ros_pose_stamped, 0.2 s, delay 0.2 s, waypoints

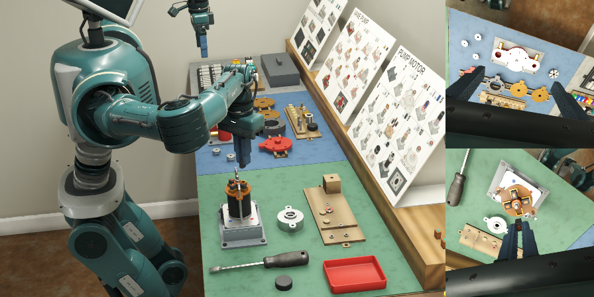R 346 -233 192, 1 0 -100, -63 78 0, 9. L 327 349 302, 0 0 -100, 0 100 0, 110. Base. Camera 153 -1460 845, 10 89 -45, 98 -15 -8
right_pose: {position: {x: 0.3455, y: -0.2334, z: 0.1916}, orientation: {x: -0.335, y: 0.942, z: -0.001, w: 0.002}}
right_gripper: {position: 0.0090}
left_pose: {position: {x: 0.3267, y: 0.3492, z: 0.3024}, orientation: {x: 0.000, y: -1.000, z: 0.000, w: 0.000}}
left_gripper: {position: 0.1100}
base: {forward: 0.0000, left: 0.0000, turn_left: 0.000}

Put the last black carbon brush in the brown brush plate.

right_pose: {position: {x: 0.3432, y: -0.2346, z: 0.1668}, orientation: {x: -0.338, y: 0.941, z: 0.001, w: 0.003}}
right_gripper: {position: 0.0063}
left_pose: {position: {x: 0.3266, y: 0.3489, z: 0.3025}, orientation: {x: 0.000, y: -1.000, z: 0.000, w: 0.000}}
base: {forward: 0.0002, left: 0.0000, turn_left: 0.000}
